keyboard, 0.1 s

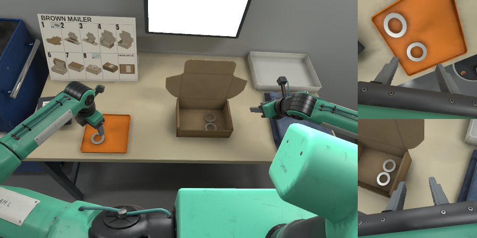R 382 753 561, -29 80 53, 88 0 48, 45. L -268 831 481, 0 100 1, 82 1 -58, 72. Base. Camera 1733, 7 84 54, 100 -8 0

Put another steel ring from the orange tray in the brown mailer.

L> a1
